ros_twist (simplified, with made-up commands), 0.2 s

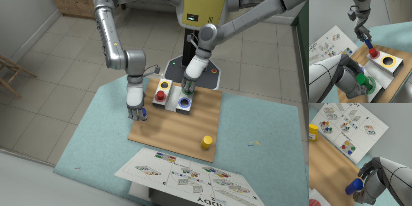R 777 -134 858, 0 0 -100, 98 17 0, 47, tips 13 19 134, 25 82 136, 7 82 135, -11 83 131. L 588 38 872, -1 1 -100, -97 25 1, 29, tips 15 -28 134, 25 -73 135, 6 -73 135, -11 -68 131. Base. Camera 1075 78 1524, -45 -22 -86, -32 95 -7

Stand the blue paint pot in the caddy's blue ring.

right_twist: {linear: {x: -0.001, y: 0.000, z: -0.040}, angular: {x: 0.00, y: 0.00, z: 0.00}}
right_gripper: {position: 0.033}
right_thumb: {thumb_x: 0.006, thumb_y: 0.031, thumb_z: 0.000}
right_index: {index_x: 0.000, index_y: -0.025, index_z: 0.000}
right_middle: {middle_x: 0.000, middle_y: -0.037, middle_z: 0.000}
right_ring: {ring_x: 0.000, ring_y: -0.034, ring_z: 0.000}
left_twist: {linear: {x: -0.001, y: -0.002, z: -0.075}, angular: {x: 0.00, y: 0.00, z: 0.00}}
left_gripper: {position: 0.014}
left_thumb: {thumb_x: 0.000, thumb_y: 0.013, thumb_z: -0.001}
left_index: {index_x: 0.003, index_y: -0.007, index_z: 0.002}
left_middle: {middle_x: 0.000, middle_y: 0.000, middle_z: 0.000}
left_ring: {ring_x: 0.000, ring_y: 0.000, ring_z: 0.000}
cmd_vel: {linear: {x: 0.000, y: 0.000}, angular: {z: 0.00}}
